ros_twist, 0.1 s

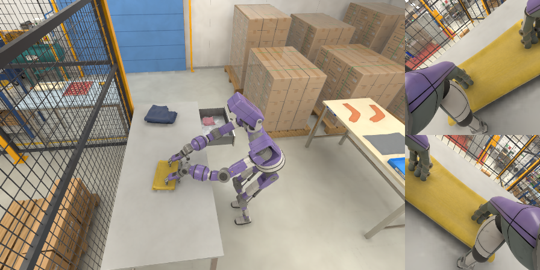R 667 -81 821, 7 -1 -100, 100 -4 7, 81, tips 15 -1 124, 21 95 125, 4 95 125, -12 95 122. L 690 88 821, 6 -1 -100, -99 11 -6, 81, tips 15 1 125, 21 -95 125, 5 -95 125, -13 -95 122. Base. Camera 565 1112 2262, -8 -73 -68, -99 10 1

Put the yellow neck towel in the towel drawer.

right_twist: {linear: {x: -0.081, y: 0.000, z: -0.004}, angular: {x: 0.00, y: 0.00, z: 0.07}}
right_gripper: {position: 0.081}
right_thumb: {thumb_x: 0.000, thumb_y: 0.000, thumb_z: 0.000}
right_index: {index_x: 0.000, index_y: 0.000, index_z: 0.000}
right_middle: {middle_x: 0.000, middle_y: 0.000, middle_z: 0.000}
right_ring: {ring_x: 0.000, ring_y: 0.000, ring_z: 0.000}
left_twist: {linear: {x: -0.089, y: -0.004, z: -0.002}, angular: {x: -0.01, y: 0.01, z: 0.07}}
left_gripper: {position: 0.080}
left_thumb: {thumb_x: 0.000, thumb_y: 0.000, thumb_z: 0.000}
left_index: {index_x: 0.000, index_y: 0.000, index_z: 0.000}
left_middle: {middle_x: 0.000, middle_y: 0.000, middle_z: 0.000}
left_ring: {ring_x: 0.000, ring_y: 0.000, ring_z: 0.000}
cmd_vel: {linear: {x: 0.000, y: 0.000}, angular: {z: 0.00}}
